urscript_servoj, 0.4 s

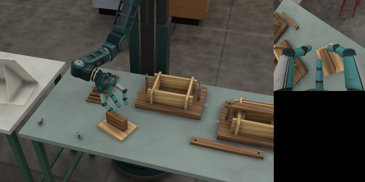R joints 22 24 72 78 -110 72, 525 31 160, 24 59 -77, 21 -81 -55, 50, tips 0 -33 153, 29 17 152, -29 17 152. Torso joints 770. Base. Camera 1525 438 1133, -73 -24 -64, -28 96 -3
servoj([0.3851, 0.4158, 1.2586, 1.3592, -1.9164, 1.2599])
rq_move(168)
set_thumb([0.000, -0.033, 0.153])
set_index([0.029, 0.017, 0.152])
set_middle([-0.029, 0.017, 0.152])
set_torso([0.770])
set_base([0.000, 0.000, 0.0000])

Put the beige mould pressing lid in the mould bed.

servoj([0.4198, 0.3949, 1.1424, 1.3095, -1.9184, 1.1114])
rq_move(152)
set_thumb([0.000, -0.038, 0.153])
set_index([0.033, 0.020, 0.152])
set_middle([-0.033, 0.019, 0.152])
set_base([0.000, 0.000, 0.0001])
